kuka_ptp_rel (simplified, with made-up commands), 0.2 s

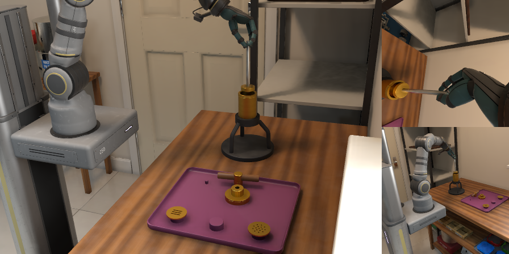R joints -5 11 28 90 -38 38 -1, 547 198 335, 39 -38 -84, 74 67 5, 1, tips 13 31 104, 18 48 105, 3 40 105. Torso joints 520. Base. Camera 856 -967 636, -36 84 -42, 93 37 -5

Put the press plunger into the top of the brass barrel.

PTP_REL {A1 -0.08, A2 0.24, A3 -0.07, A4 -0.08, A5 -0.22, A6 -0.10, A7 0.15}
GRIP(0.0)
